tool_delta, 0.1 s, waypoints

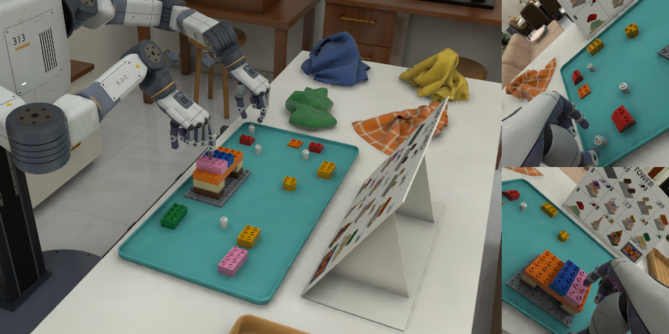R -116 684 1168, 0 100 0, 93 0 -36, 49, tips 15 1 124, 18 88 126, 6 44 74, -10 40 66, -22 39 59. L 16 746 1444, 0 100 -1, -90 0 44, 18, tips 15 -24 124, 15 -70 125, 6 -44 74, -10 -40 66, -21 -39 59. Camera 800, 1 53 85, 100 -2 0

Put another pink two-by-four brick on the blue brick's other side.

R466531499500501472502t500500500i497505499m500500500r500500500l500500500 L500499501500500500499t499500500i500500500m500500500r500500500l501500500
